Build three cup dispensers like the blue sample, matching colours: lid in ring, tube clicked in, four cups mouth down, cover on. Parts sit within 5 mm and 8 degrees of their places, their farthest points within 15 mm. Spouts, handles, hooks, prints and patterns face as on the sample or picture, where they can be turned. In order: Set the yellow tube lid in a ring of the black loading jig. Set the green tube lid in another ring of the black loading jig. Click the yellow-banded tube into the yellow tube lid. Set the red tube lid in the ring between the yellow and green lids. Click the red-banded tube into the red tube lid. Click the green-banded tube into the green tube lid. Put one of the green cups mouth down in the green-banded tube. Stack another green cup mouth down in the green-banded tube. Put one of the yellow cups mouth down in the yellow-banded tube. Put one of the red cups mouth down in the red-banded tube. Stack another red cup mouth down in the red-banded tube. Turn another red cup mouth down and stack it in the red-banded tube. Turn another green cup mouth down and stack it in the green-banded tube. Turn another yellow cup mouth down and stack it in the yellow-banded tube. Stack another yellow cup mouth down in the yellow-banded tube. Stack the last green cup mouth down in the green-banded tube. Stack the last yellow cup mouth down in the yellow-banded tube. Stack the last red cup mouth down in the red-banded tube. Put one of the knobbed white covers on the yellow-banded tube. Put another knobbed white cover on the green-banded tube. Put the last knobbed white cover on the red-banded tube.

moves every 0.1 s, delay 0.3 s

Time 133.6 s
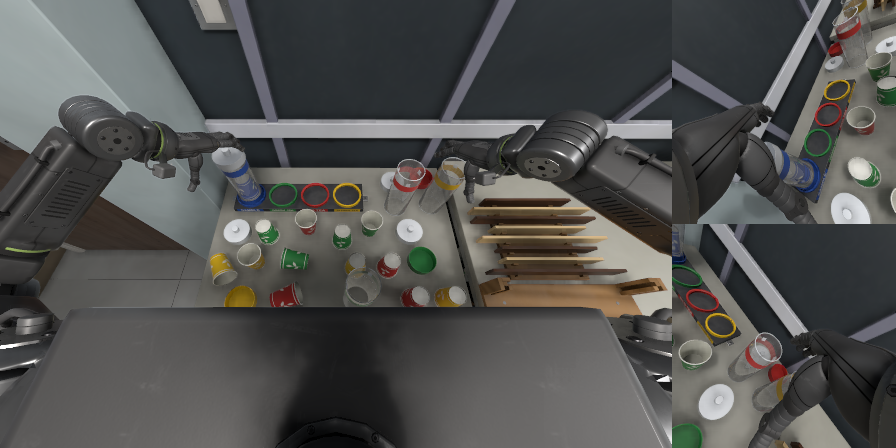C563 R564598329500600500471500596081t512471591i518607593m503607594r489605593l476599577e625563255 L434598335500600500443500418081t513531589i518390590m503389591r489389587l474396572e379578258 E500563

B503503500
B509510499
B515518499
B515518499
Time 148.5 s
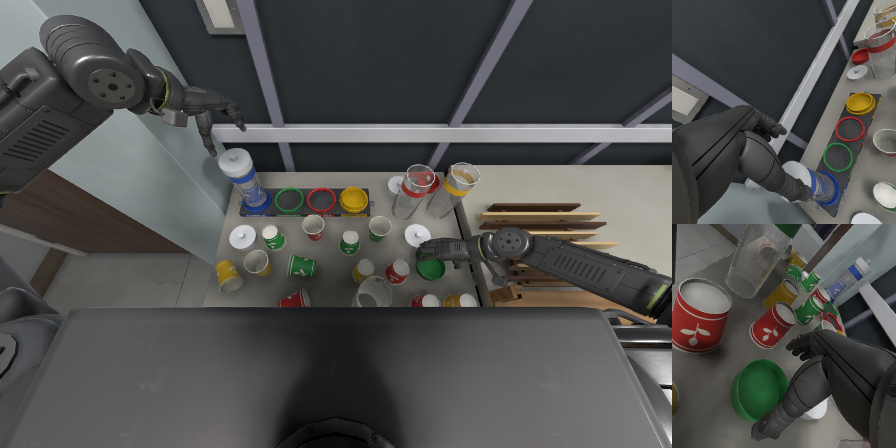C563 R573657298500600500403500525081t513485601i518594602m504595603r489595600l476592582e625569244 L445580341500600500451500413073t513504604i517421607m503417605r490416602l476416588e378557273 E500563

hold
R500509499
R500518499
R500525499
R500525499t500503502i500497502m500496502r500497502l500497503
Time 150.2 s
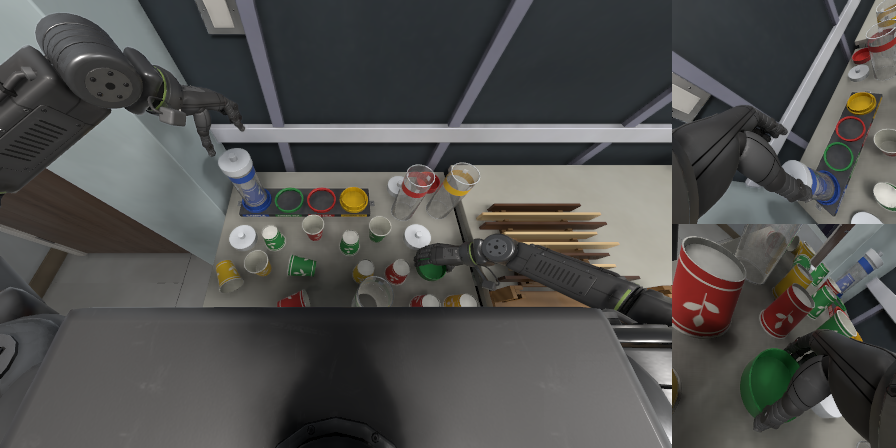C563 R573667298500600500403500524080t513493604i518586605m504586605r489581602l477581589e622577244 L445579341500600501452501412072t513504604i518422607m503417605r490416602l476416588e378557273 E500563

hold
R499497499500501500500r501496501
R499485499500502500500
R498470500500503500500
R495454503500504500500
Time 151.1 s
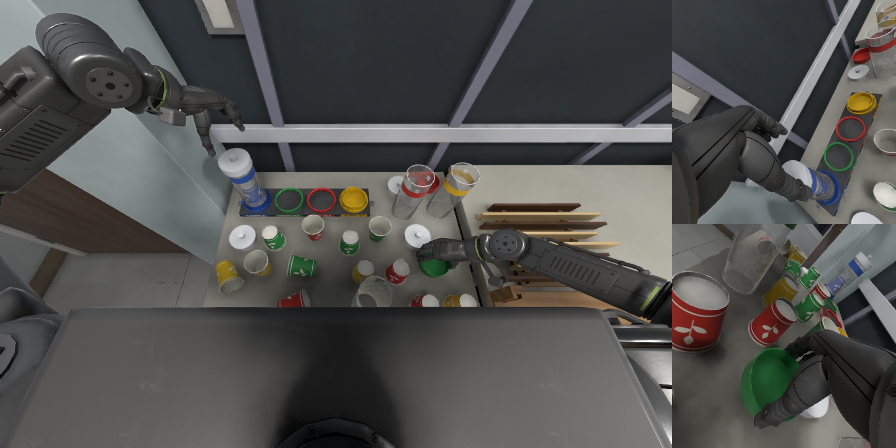C563 R571653299501600500404501529079t513493604i518585605m503585605r490581602l477580590e626567244 L445579341500600501452501412072t513504604i518422607m503417605r490416602l476416588e378557273 E500563

R451471526500505501500
R447478529500505500500
R445482530500505500500
R444484530501505500500
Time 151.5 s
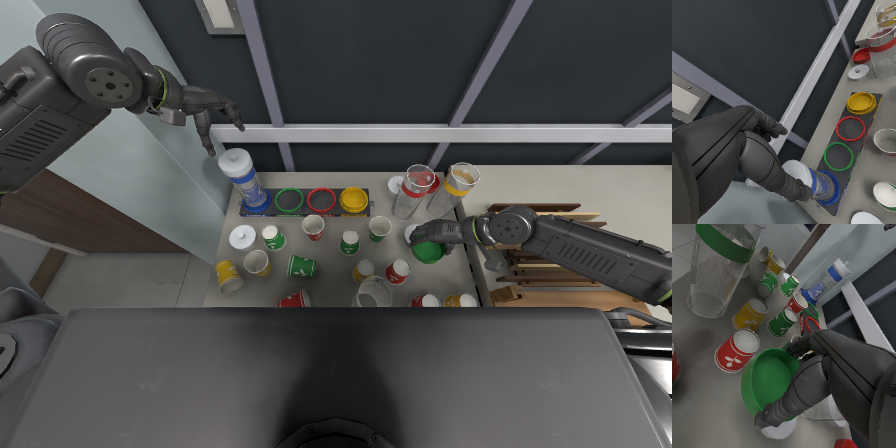C563 R556638308501600500407501536079t513493604i518585605m503585605r489581602l477580590e625569247 L445579341500600501452501412072t513504604i518422607m503417605r490416602l476416588e378557273 E500563

R443486529501505500500
R442488529501506500500
R442490528500506500500
R442492528501506501500
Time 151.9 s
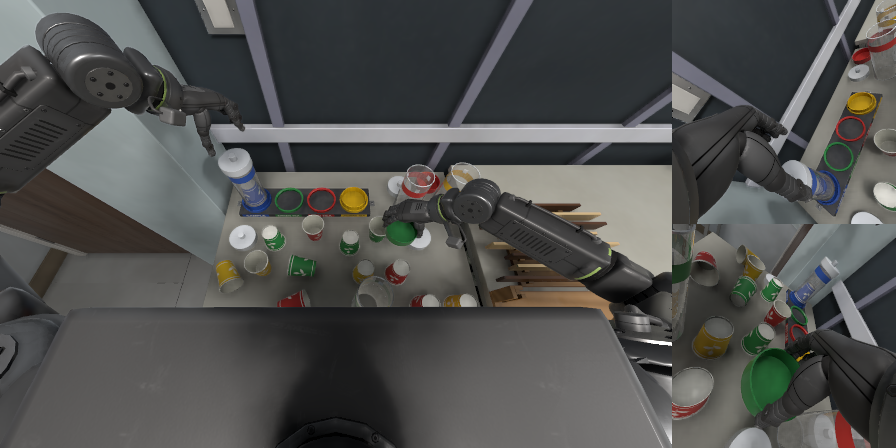C563 R539633317501600500409501541079t512493604i518585605m503585605r489581602l477580590e614587259 L445579341500600501452501412072t513504604i518422607m503417605r490416602l476416588e378557273 E500563

R442494528501506501500
R442498528501506500500
R442500528501506500500
R442504527501506500500
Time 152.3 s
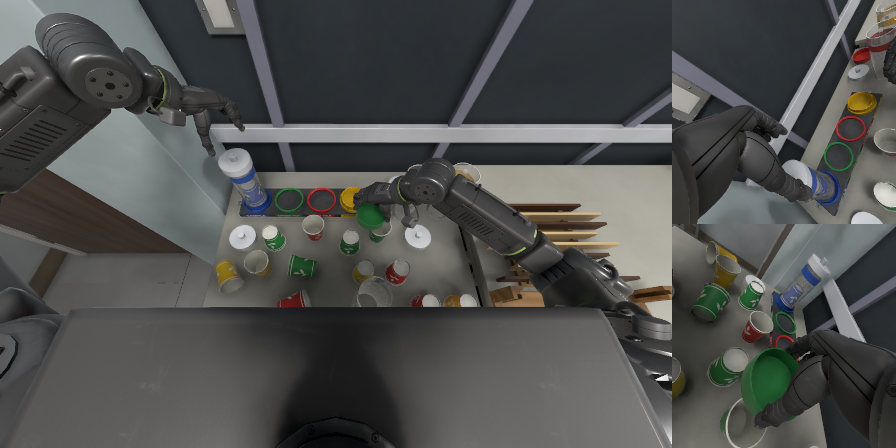C563 R516630329501600500412501548079t512493604i518585605m503585605r489581602l477580590e597598273 L445579341500600501452501412072t513504604i518422607m503417605r490416602l476416588e378557273 E500563

R442506527501506501500
R443509527501506501500
R444511527501506500500e444498523
R444514526501506500500e448489525
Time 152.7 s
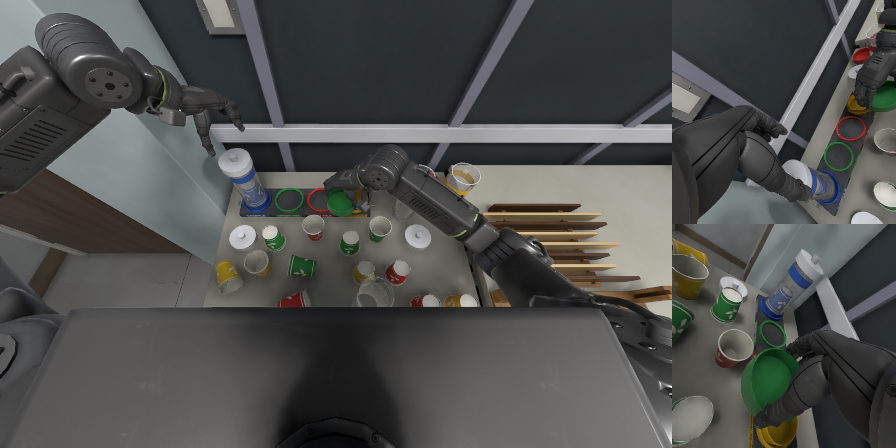C563 R498631338501600499416501554079t512493604i518585605m503585605r489581602l477580590e578602285 L445579340500600501452501412072t513504604i518422607m503417605r490416602l476416588e379557273 E500563

R445515527501505500500e447485523
R446518527501505501500e443485517
R448522525501505501500e441482514
R454532521501505501500i499490502r501497500e446479512
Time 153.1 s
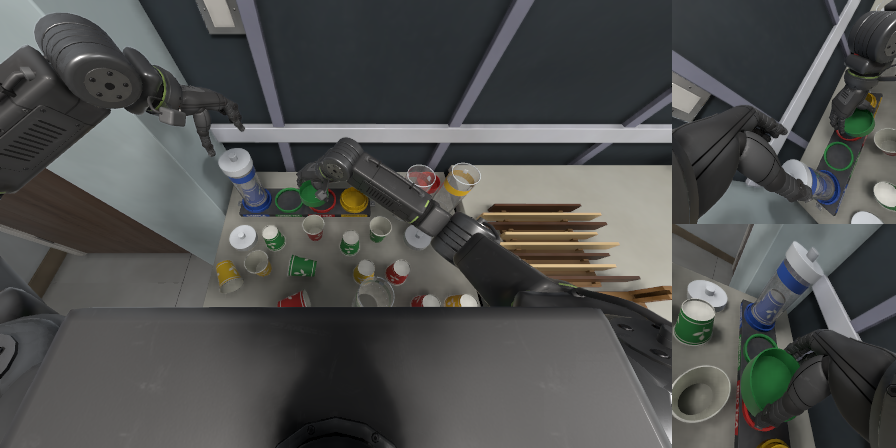C563 R478635348502600499420502560079t512493604i518585605m503585605r489581602l477580590e558600294 L445579340500600501452501412072t513504604i518422607m503417605r490416602l476416588e379557273 E500563

R464541517501505501500e450477509
R479544512501505501500e461482504
R492539507502505501500e471489501
R500525503e484495499
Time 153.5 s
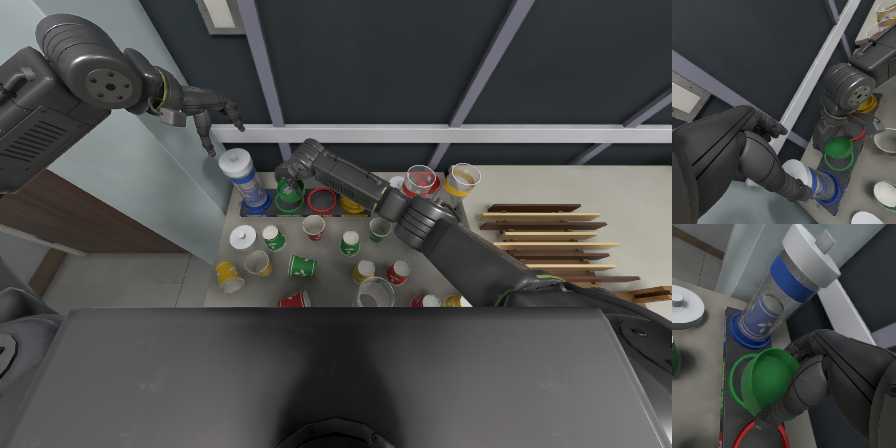C563 R461646356501600499423502564079t512494604i518585605m503585605r489581602l477580590e539593298 L445580340500600501452501412072t513504604i518422607m503417605r490416602l476416588e379557273 E500563

R503512500
hold
R502501499500500500500
R502500499
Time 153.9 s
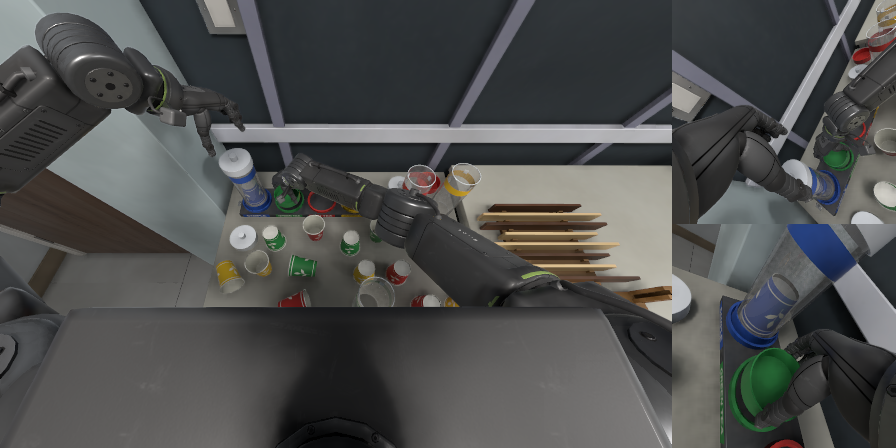C563 R458656358501600500426500567079t512494604i518585605m503585605r489581602l477580590e532590299 L445580340500600501452501412072t513504604i518422607m503417605r490416602l476416588e379557273 E500563

hold
hold
hold
hold
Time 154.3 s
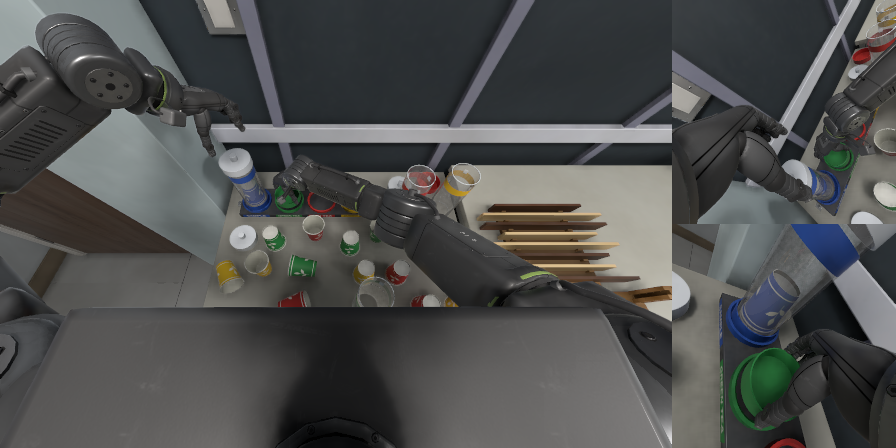C563 R458656358501600500426501567079t512494604i518585605m503585605r489581602l477580590e532590298 L445580340500600501452501412072t513504604i518422607m503417605r490416602l476416588e379557273 E500563

R502498498
hold
hold
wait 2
R501501499501500500500
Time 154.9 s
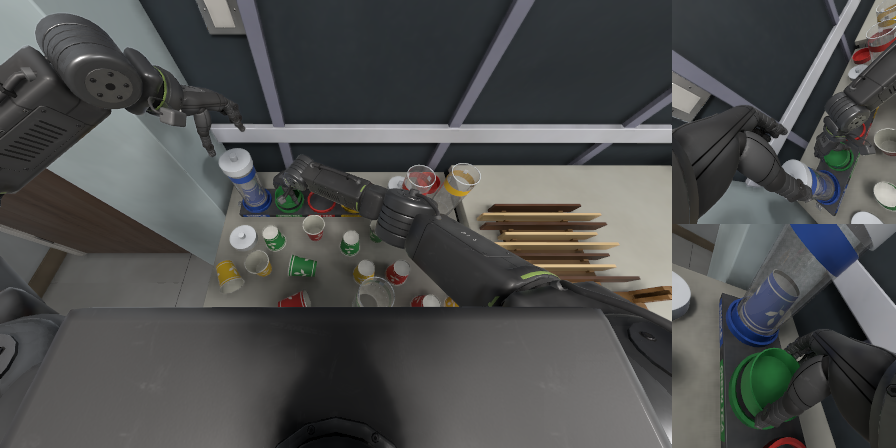C563 R459656358501600500426501567079t512494604i518585605m503585605r489581602l477580590e532590299 L445580340500600501452501412072t513504604i518422607m503417605r490416602l476416588e379557273 E500563

R501504499502500500500
R501506499503500500500e497499500
R501506499e496497501
R501505499e495497501
R501505499
R501505499
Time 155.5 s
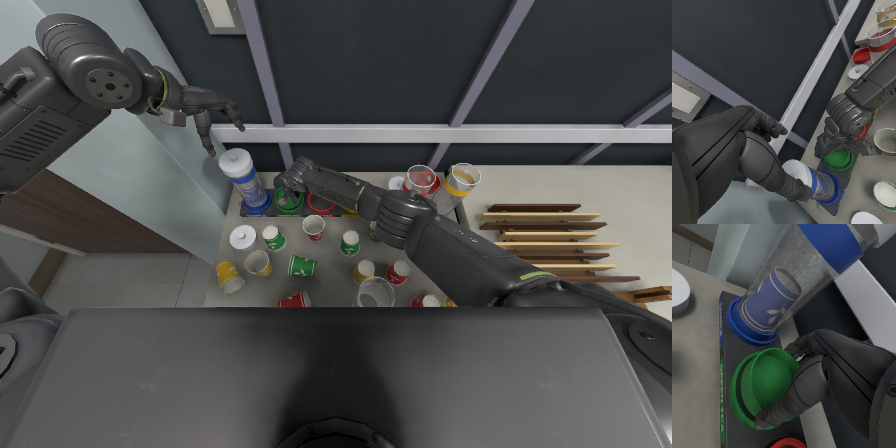C563 R458658358501600503426499567079t512494604i518585605m503585605r489581602l477580590e532590299 L445579340500600501452501412072t513504604i518422607m503417605r490416602l476416588e379557273 E500563

R501505499
R501505498
R502505498
R501505498
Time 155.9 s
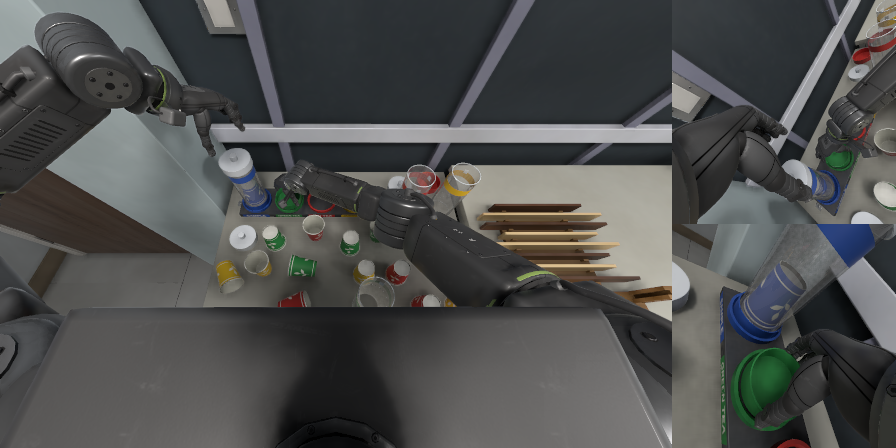C563 R458660359501600503426499567079t512494604i518585605m503585605r489581602l477580590e530590298 L445579340500600501452501412072t513504604i518422607m503417605r490416602l476416588e379557273 E500563

R502505499
R502506498
R502508498
R501499499
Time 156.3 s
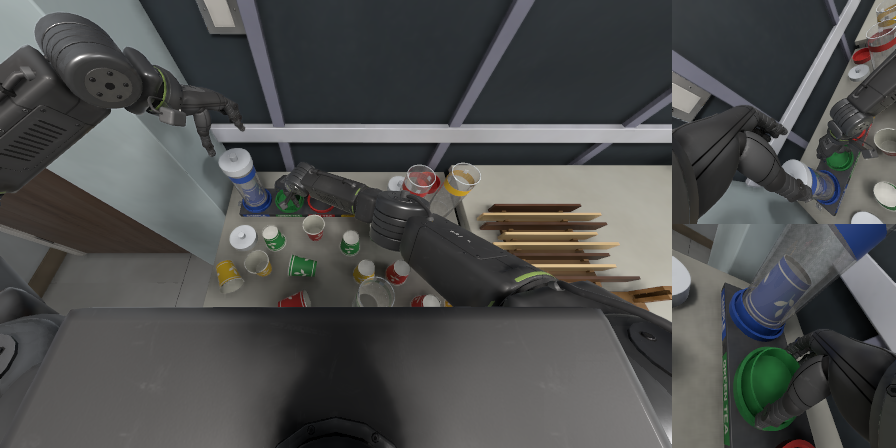C563 R458662359501600503426499567079t512493604i517585605m503585605r489581602l477580590e528590298 L445579340500600501452501412072t513504604i518422607m503417605r490416602l476416588e379557273 E500563

Rt501517503i498490502m501495501r501496501
R502498499
hold
hold
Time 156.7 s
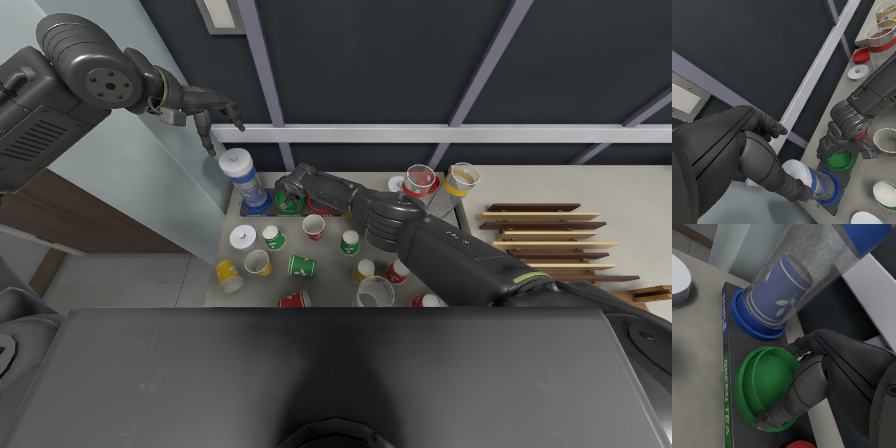C563 R458662359501600503426499567080t512493604i517585605m503585605r489581602l477580590e527590298 L445580341500600501452501412072t513504604i518422607m503417605r490416602l476416588e379557273 E500563

hold
R502499498t500509502i499495501m500498500r500499500
Rt500499500i500499500m500499500r500499500
R502498498t500499500i500501500m500501500r500501500l500501500
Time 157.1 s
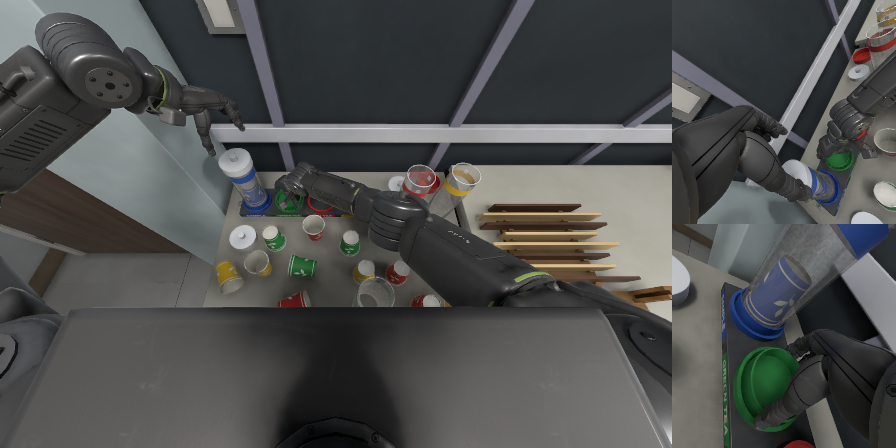C563 R458662359501600503426499567080t513493604i517585605m504585606r490581602l477580590e528590297 L445579340500600501452501412072t513504604i518422607m503417605r490416602l476416588e379557273 E500563

R501497498t500499500i500502500m500502500r500502500l500502499
Rt500499500i500502500m500503500r500503500l500502499
R501495498t500498500i500502500m500503500r500503500l500503499
R503484498t500494497i500505497m500507497r500511498l499510494
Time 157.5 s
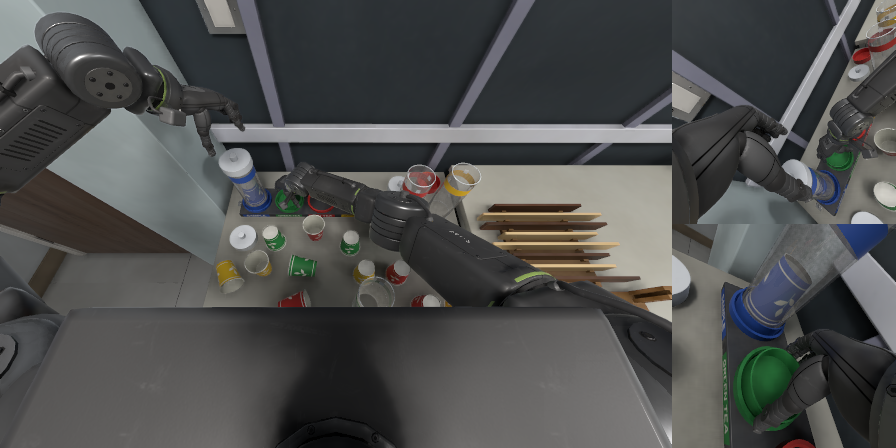C563 R459662359501600503426499567081t513490603i517587605m503586606r489582602l477581589e529590297 L445579340500600501452501412072t513504604i518422607m503417605r490416602l476416588e379557273 E500563

R506471498500499501500t500497499i500503499m500503499r500508499l499508496e525490515
R518459496m500502499r500506499e544484523
R532453493499498500500t500501500l500502499e558481523
R543452490499498500500e565482518
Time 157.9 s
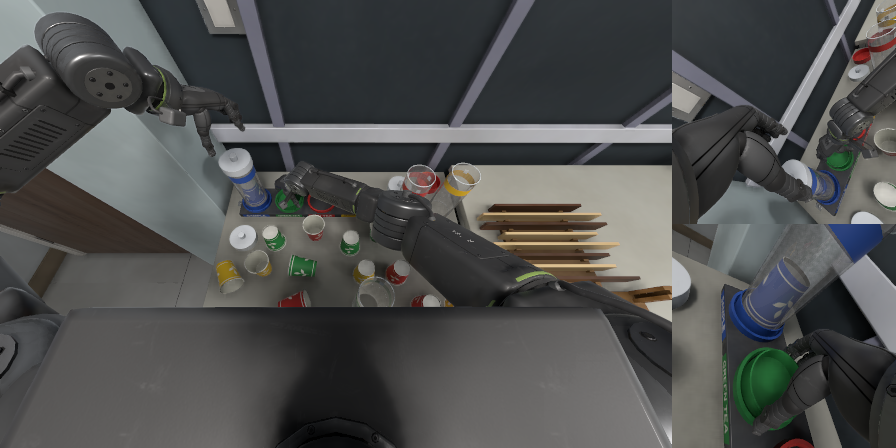C563 R459657359501600503426499567081t513486602i517589604m503592604r489591601l477588586e533589300 L445579340500600501452501412072t513504604i518422607m503417605r490416602l476416588e379557273 E500563

R549453489t500501500e565482511
R551455488e562481506
R552457488499499500500
R554459489499498500500
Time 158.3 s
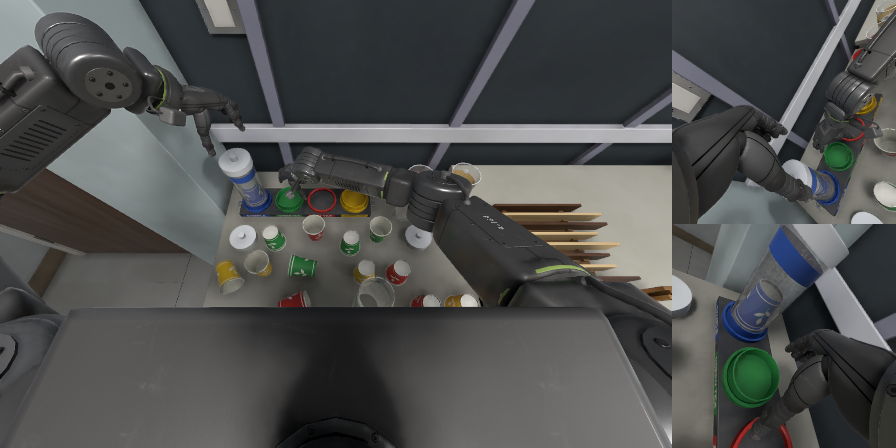C563 R469643356501600503425498566081t513486602i517591603m503592604r489592601l477590585e555583306 L445579340500600501452501412072t513504604i518422607m503417605r490416602l476416588e379557273 E500563

R556461490
R559464492499498499500
R561468492499498499500
R562472493499498500500
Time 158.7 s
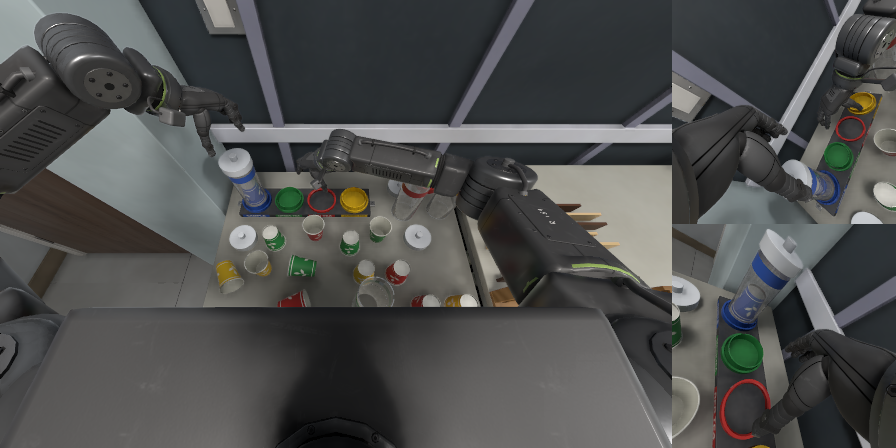C563 R487628353500600503424498565081t513487602i517591603m503592604r489592601l477590585e576576305 L445579340500600501452501412072t513504604i518422607m503417605r490416602l476416588e379557273 E500563

R564477493499498500500e551478476
R566481495499497500500
R567486496499497500500
R568491497499497500500
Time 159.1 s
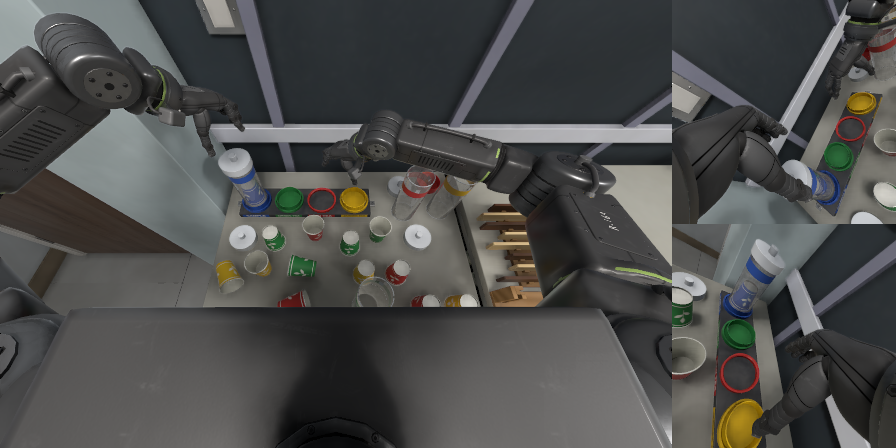C563 R507618350500600503423498563081t513487602i517591603m503592604r489592601l477590585e594570298 L445579340500600501452501412072t513504604i518422607m503417605r490416602l476416588e378557273 E500563

R568495499499497500500
R568498499499497500500
R568499500499497500500
R568500500499497500500
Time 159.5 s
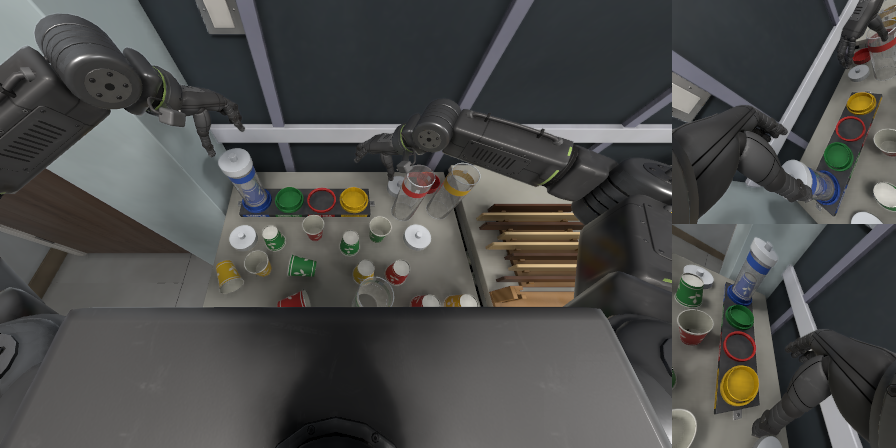C563 R530613349500600502420499560081t513487602i517591603m503592604r489592601l477590585e609564287 L445580340500600501452501412072t513504604i518422607m503417605r490416602l476416588e378557273 E500563

R568500501500497500500
R567500501500497500500
R567500501500497499500
R567500501499497499500e509493484
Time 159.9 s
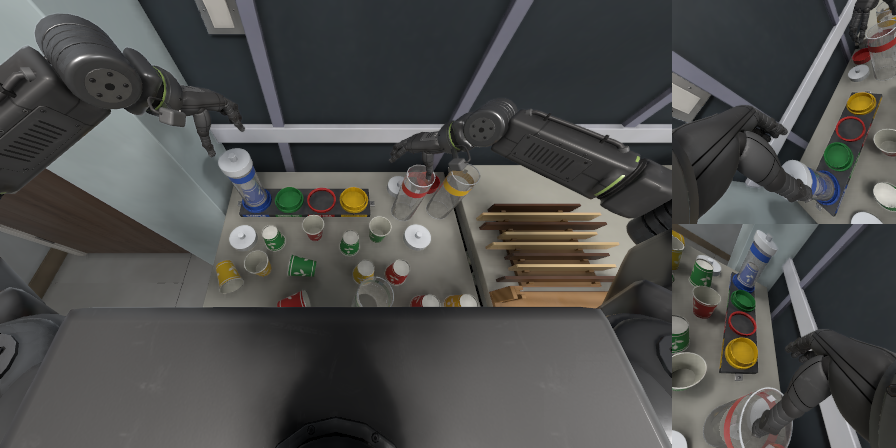C563 R557613349499600501418499557081t513487602i517591603m503592604r489592601l477590585e618561275 L445580340500600501452501412072t513504604i518422607m503417605r490416602l476416588e378557273 E500563

R564501502499497500500e506494489
R553504502500496500500
R540509502500496500500
R523508500
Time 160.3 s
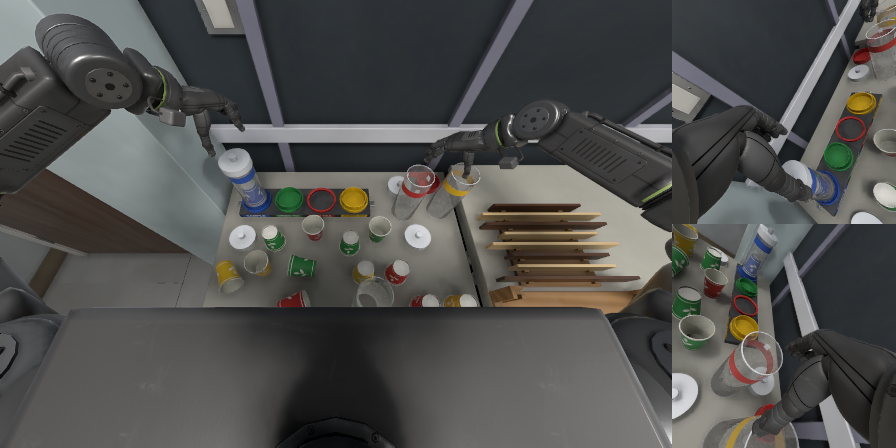C563 R580613350499600501416499554081t513487602i517591603m503592604r489592601l477590585e621559269 L445579340500600501452501412072t513504604i518422607m503417605r490416602l476416588e378557273 E500563

R510504500
hold
hold
hold
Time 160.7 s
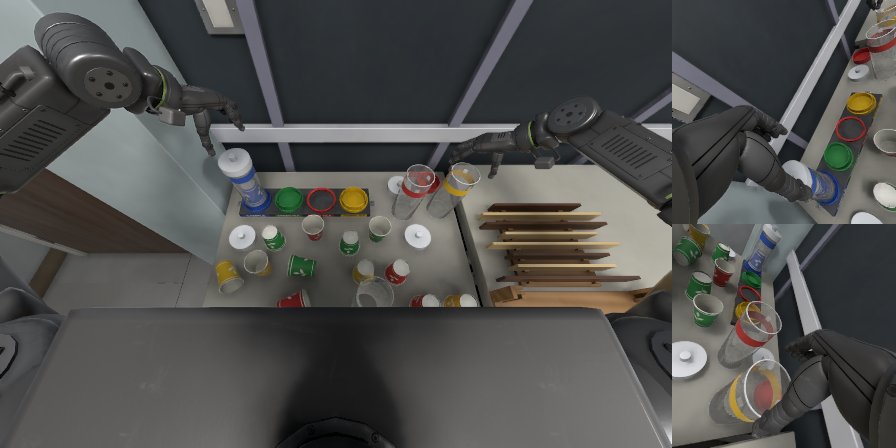C563 R591616351499600500414499551081t513487602i517591603m503592604r489592601l477590585e621559268 L445579340500600501452501412072t513504604i518422607m503417605r490416602l476416588e378557273 E500563

hold
hold
R498500500
hold
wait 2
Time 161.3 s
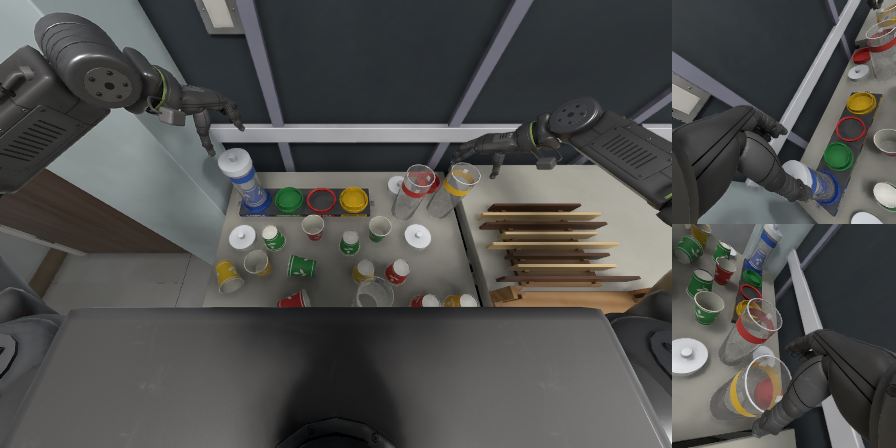C563 R591616351499600500414499551081t513487602i517591603m503592604r489592601l477590585e621559269 L445579340500600501452501412072t513504604i518422607m503417605r490416602l476416588e378557273 E500563

R499508499500499499500
R498517499
R498523499
R499523499t500503501i500496501m500497501r500498501l500497502
R499516499t500505502i500494502m500495501r500495501l500495503
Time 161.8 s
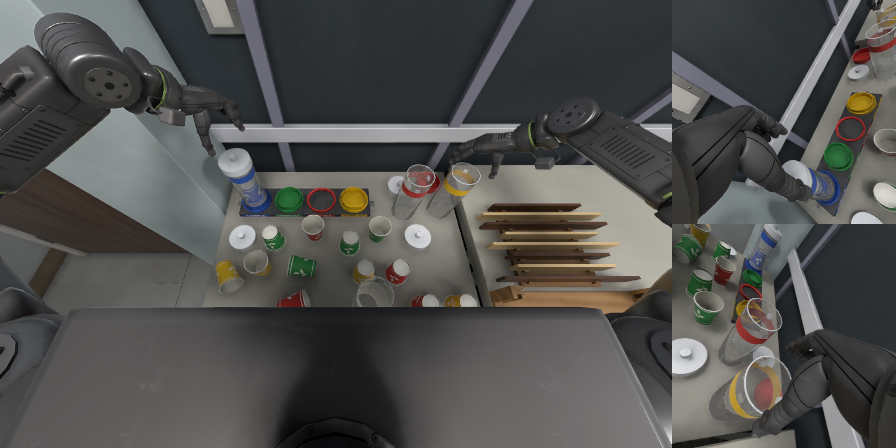C563 R591619351500600500414500550081t513487602i517591603m503592604r489592601l477590585e621560269 L445579340500600501452501412072t513504604i518422607m503417605r490416602l476416588e378557273 E500563

R500509499
Rm500495500r500495500l500497502
Rt500502501m500495500r500495500l500497502
Rt500497499m500495500r500495500l500497502
